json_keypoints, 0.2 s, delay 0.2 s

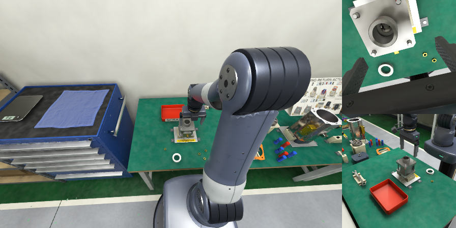R 428 14 179, 0 -1 -100, 0 -100 1, 105. Base. Head -3 50. Camera 18 150 753, 64 -3 -77, -5 -100 0
{"arm": {"points": [427.5, 14.8, 299.5, 427.8, 76.5, 179.1, 428.0, -48.2, 179.8]}, "base": [0.0, 0.0, 0.000], "head": [-0.052, 0.872]}

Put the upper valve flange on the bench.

{"arm": {"points": [456.0, 30.5, 294.3, 456.7, 92.6, 174.2, 457.0, -32.1, 174.4]}, "base": [-0.2, 0.2, 0.000], "head": [-0.050, 0.870]}
